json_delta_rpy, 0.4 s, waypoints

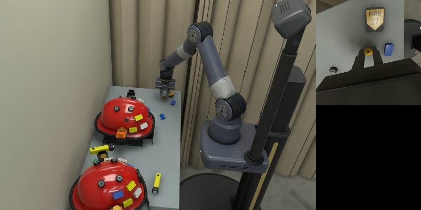R 371 -338 29, 1 -1 -100, -100 0 -1, 24. Base. Camera 362 1166 1125, 2 -79 -61, -100 -7 5

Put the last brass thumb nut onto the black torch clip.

{"arm": {"position": {"x": 67.7, "y": 67.3, "z": 106.8}, "rotation": {"roll": 0.1, "pitch": 0.2, "yaw": 12.9}, "grip": 0.01}, "base": {"forward": 0.1, "left": 0.2, "turn_left": 0.0}}
